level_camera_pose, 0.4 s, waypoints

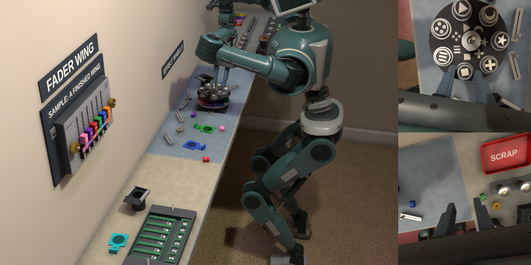R 120 867 2257, 1 100 0, 23 0 97, 32. L 83 943 1924, -14 95 -27, -88 0 48, 32. Base. Camera 1885, 0 53 85, 100 0 0
R530717814501600500523500597032 L521736731486595473412500548032 B500500500

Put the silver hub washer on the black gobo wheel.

L520725729486595474412501548036
